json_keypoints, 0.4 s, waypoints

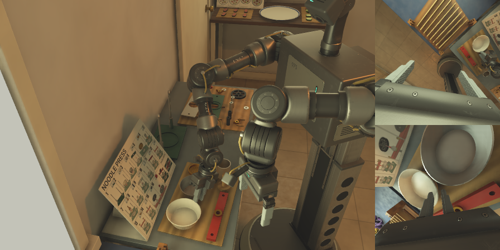R 538 13 75, 31 12 -94, -88 -34 -34, 19. L 517 391 471, 0 0 -100, 0 -100 0, 110. Base. Camera 831 888 1168, -22 -76 -61, -95 31 -4
{"right": {"points": [500.2, -1.5, 187.9, 554.9, 19.7, 81.4, 520.7, 6.5, 68.3]}, "left": {"points": [517.0, 391.4, 591.4, 517.0, 326.4, 471.4, 516.9, 456.4, 471.4]}, "base": [0.0, 0.0, 0.000]}

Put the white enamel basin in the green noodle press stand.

{"right": {"points": [512.5, 1.8, 157.0, 567.2, 23.0, 50.5, 532.9, 9.8, 37.4]}, "left": {"points": [517.0, 391.1, 591.5, 516.9, 326.1, 471.5, 516.9, 456.1, 471.4]}, "base": [0.0, 0.0, -0.001]}
